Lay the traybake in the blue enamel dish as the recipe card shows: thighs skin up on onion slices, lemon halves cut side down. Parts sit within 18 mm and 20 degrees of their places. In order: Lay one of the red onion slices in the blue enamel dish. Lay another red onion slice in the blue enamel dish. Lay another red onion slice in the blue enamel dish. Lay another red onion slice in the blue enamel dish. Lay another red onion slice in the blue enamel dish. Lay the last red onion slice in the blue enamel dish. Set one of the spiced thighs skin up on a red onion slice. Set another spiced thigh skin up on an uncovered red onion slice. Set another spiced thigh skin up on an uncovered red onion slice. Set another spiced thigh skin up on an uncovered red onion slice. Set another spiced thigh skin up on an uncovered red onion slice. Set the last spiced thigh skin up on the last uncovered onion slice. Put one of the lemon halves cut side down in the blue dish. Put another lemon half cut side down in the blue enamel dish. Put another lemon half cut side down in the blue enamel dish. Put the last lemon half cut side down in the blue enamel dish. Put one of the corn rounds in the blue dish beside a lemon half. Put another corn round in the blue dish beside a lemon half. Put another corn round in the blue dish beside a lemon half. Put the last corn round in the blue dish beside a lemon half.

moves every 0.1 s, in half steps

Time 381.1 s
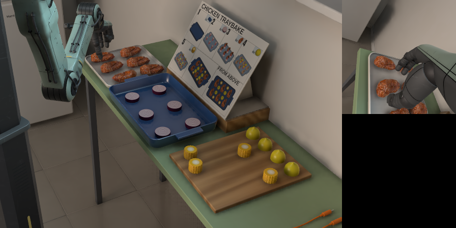C534 R431736707514599509502491600065t519514648i531598650m508598650r487548579e411710592

R521524522497442487500
R519526523497444487500
R517528520497446487500
R516528516495456488500
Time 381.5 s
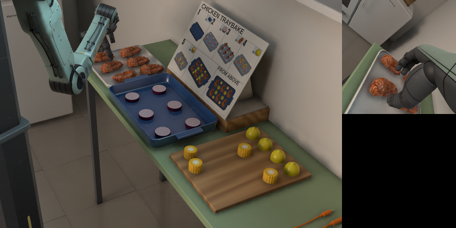C534 R436742712520597513459496591065t519514648i531598650m508598650r487548579e416707599

R512528511496470493500
R508524506499482496500
R503510503499492498500
hold
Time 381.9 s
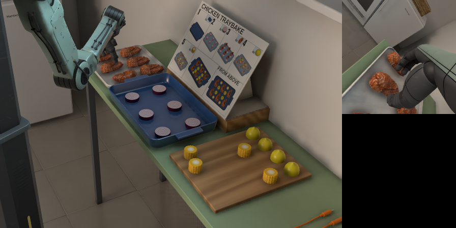C534 R437747713522597514445500584065t519514648i531598650m508598650r487548579e419705602

hold
hold
R496524495500498500500
R494546492500494500500
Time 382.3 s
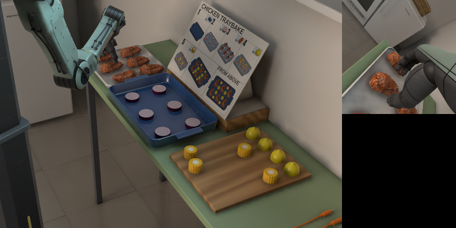C534 R437749713521597514445500583065t519514648i531598650m508598650r487548579e418705602

R495550494
R499540498
R500524500
hold
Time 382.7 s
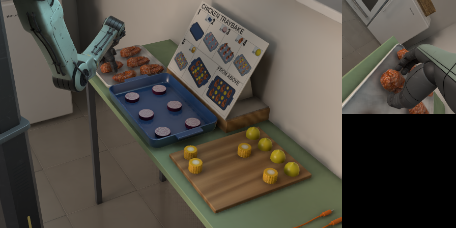C534 R436758712521597514443500582065t519514648i531598650m508598650r487548579e418706601

hold
Rt500503500i500498500m500498500
Rt500506500i500495500m500495500
Rt500509500i500492500m500492500
Rt500511500i500490500m500490500
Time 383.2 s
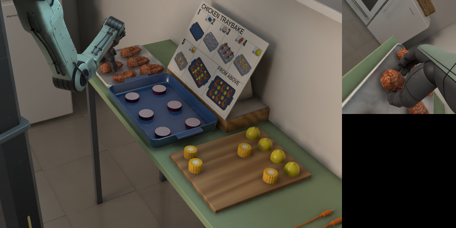C534 R436758712521597514443500582055t519518648i531593650m508593650r487548579e418706601

Rt500500501i500501500m500501500
Rt500503500i499500500m500501500r500500499
Rt501508499i499497500m500499499r500500496
Rt501511498i500495499m500496498
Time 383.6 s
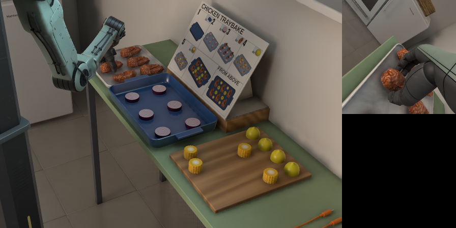C534 R436757712521597514443500582052t519521649i530592650m508591650r487549578e418706601

R500496500i500495499r500500496
R502476496t501512498i500491499m500493499r500500497
R505452488i499491499r500500497
R518440459500502500500r500501497
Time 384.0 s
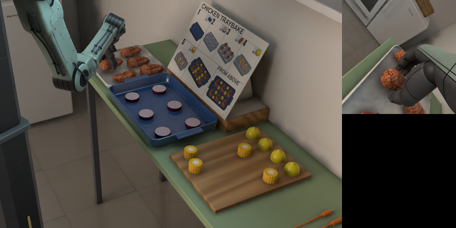C534 R437752711521597515443500582049t520522648i531591650m508590649r487549573e418706600

R530442430500504500500r500501497
R538458411500504500500
R541474403500506500500t500513498r500501497
R543488402
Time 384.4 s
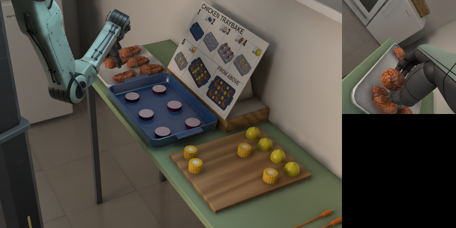C534 R445742693522596515446499584049t520522649i531591650m508589650r487550570e417710587

R543498402497504500500
R542502400497506500500r500502498
R542502400497506500500
R541504406497506500500
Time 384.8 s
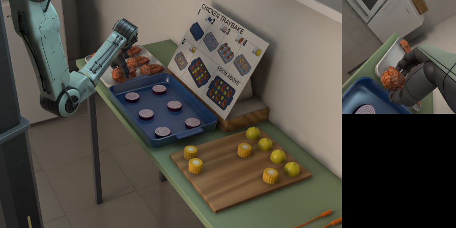C534 R454742671522596514449499586049t519522649i531591650m508589650r487552567e413713574

R538506414
R529506434497504500500
R520508455
R511506475
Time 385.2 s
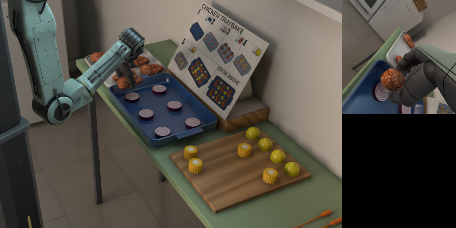C534 R460743656522597513451499587049t519522649i531591650m508589650r487552567e409714567

hold
hold
hold
R500522500
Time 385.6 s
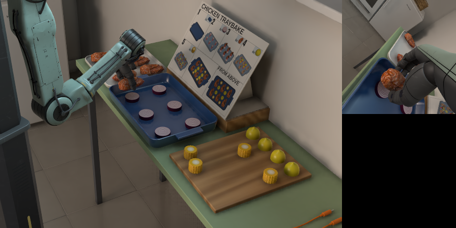C534 R461744656522597513451500587049t519522649i531591650m508589650r487552567e409714567

R500542500
R499544498
R499534498
R500518500
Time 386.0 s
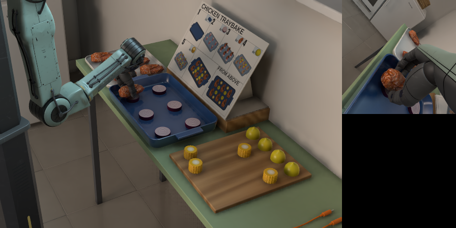C534 R461752656522597512451500587049t519522649i531591650m508589650r487552567e407714565

R500506500
hold
hold
R500500500t500509499i500495499m500496499
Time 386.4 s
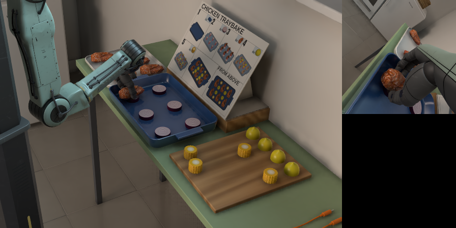C534 R461753656522597513451500587049t519522649i531591650m508589650r487552567e407714565

R500502500t500503500i500498500m500499500
Rt500499500i500501500m500501500
hold
Ri500501500m500501500
R500496500t500499500i500501500m500501500
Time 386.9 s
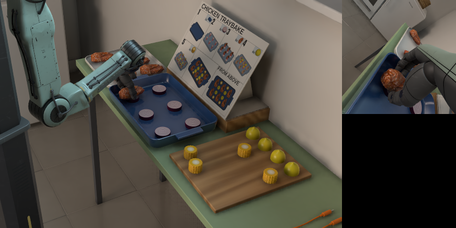C534 R461754656523597513451500587052t519520649i531592650m508590650r487552567e407714565

R500476500t500497500i500503500m500504500
R499454506t500496500i500504500m500504500
R501450538500502500500t500497500i500502500m500504500r500498504
R505460574500504500500r500497507
